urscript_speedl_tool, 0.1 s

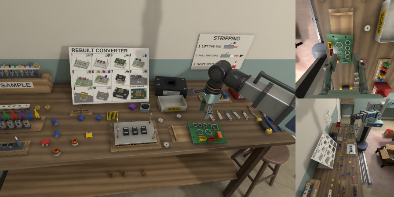R 321 617 660, 1 100 0, -16 0 99, 45. Base. Camera 753, 6 64 76, 100 -9 0

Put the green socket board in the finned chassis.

speedl(in_tool([0.000, 0.000, 0.000, 0.00, 0.00, 0.00]), a=5)
rq_move(136)
set_base([-0.249, -0.001, 0.00])
